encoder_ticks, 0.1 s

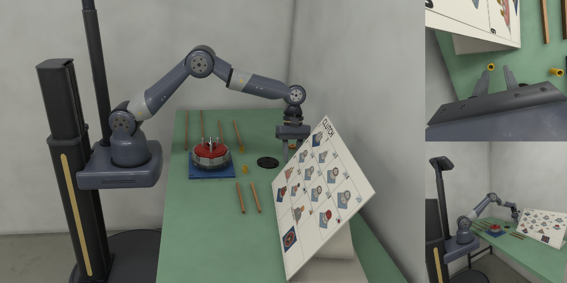R joints 10 57 46 -18 75 81, 658 -172 75, -1 -29 -96, -100 -6 3, 34. Torso joints 469. Base. Camera 323 -1191 653, 5 90 -44, 100 -5 0
2163,2698,2576,1848,2900,2964,34,469,0,0,2048

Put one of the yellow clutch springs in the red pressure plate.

2163,2733,2522,1842,2915,2994,33,469,0,0,2048
